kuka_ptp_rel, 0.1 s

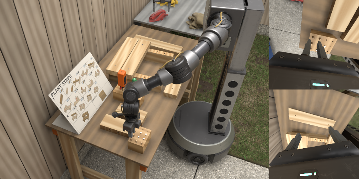R joints 121 42 -119 128 -71 13 69, 428 -288 314, 0 -1 -100, -98 -22 0, 95. L joints 89 65 -122 55 -62 18 -108, 449 695 129, 0 -1 -100, -22 -98 1, 22. Torso joints 804. Base. Camera 261 1587 1338, 14 -70 -70, -98 -19 0

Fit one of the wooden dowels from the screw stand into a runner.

R: PTP_REL {A1 0.03, A2 0.02, A3 0.01, A4 0.07, A5 0.00, A6 -0.01, A7 0.05}
L: PTP_REL {A1 -0.56, A2 -0.21, A3 -0.02, A4 -0.50, A5 0.48, A6 0.30, A7 -0.04}
